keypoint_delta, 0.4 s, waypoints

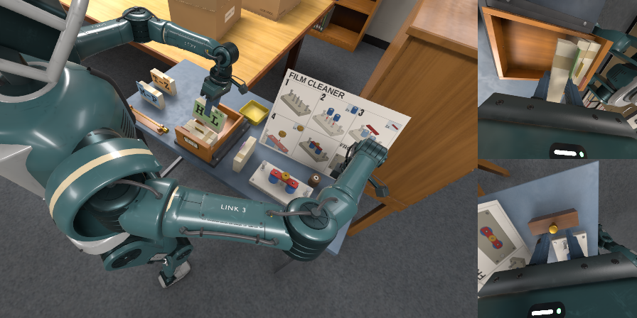R 349 659 321, -1 100 -3, -57 -3 -82, 33. L -57 616 607, -24 96 -15, -53 -25 -81, 28. Base. Camera 771, 6 83 55, 100 -7 0

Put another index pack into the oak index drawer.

R500500500 L500512493518508524488493480 B500500500
